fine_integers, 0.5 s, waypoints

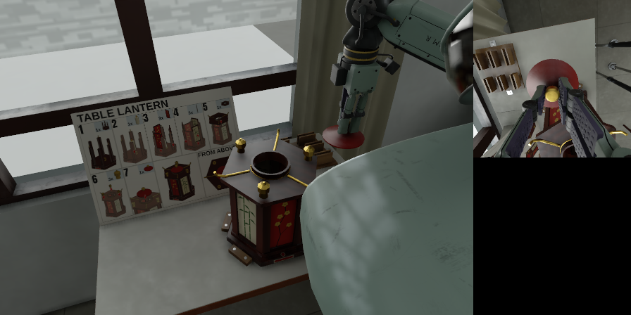R 587 -129 263, 1 0 -100, -99 16 -1, 20. Base. Camera 62 263 653, 76 -19 -62, -28 -96 -4
58654,-12896,26287,-20370,23833,-70,1997,0,0,0

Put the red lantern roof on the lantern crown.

56475,-2937,31566,-20413,23884,19,1630,0,2,-1
